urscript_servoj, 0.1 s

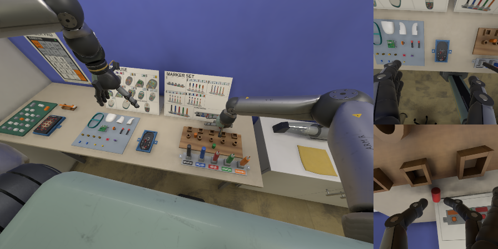R joints 88 17 -122 85 -50 -25 72, 641 -110 38, 45 -6 -89, 10 100 -2, 30, tips 0 -25 145, 23 102 129, 0 23 147, -23 102 129. L joints 147 60 -138 116 -83 24 -134, 447 378 329, 0 0 -100, 0 -100 0, 126, tips 0 76 145, 23 -74 147, 0 -74 147, -23 -74 147. Torso joints 809. Base. Camera 127 17 705, 57 12 -81, 21 -98 0
servoj([1.5361, 0.3021, -2.1261, 1.4786, -0.8767, -0.4395, 1.2572]) # right
rq_move(194) # right
set_thumb([0.000, -0.025, 0.145]) # right
set_index([0.023, 0.102, 0.129]) # right
set_middle([0.000, 0.023, 0.147]) # right
set_ring([-0.023, 0.102, 0.129]) # right
servoj([2.5666, 1.0423, -2.4064, 2.0249, -1.4474, 0.4219, -2.3328]) # left
rq_move(0) # left
set_thumb([0.000, 0.076, 0.145]) # left
set_index([0.023, -0.074, 0.147]) # left
set_middle([0.000, -0.074, 0.147]) # left
set_ring([-0.023, -0.074, 0.147]) # left
set_torso([0.809])
set_base([0.000, 0.000, 0.0000])

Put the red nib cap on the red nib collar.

servoj([1.5089, 0.2941, -2.1323, 1.4590, -0.8551, -0.4597, 1.2544]) # right
rq_move(193) # right
set_base([0.000, 0.000, 0.0003])
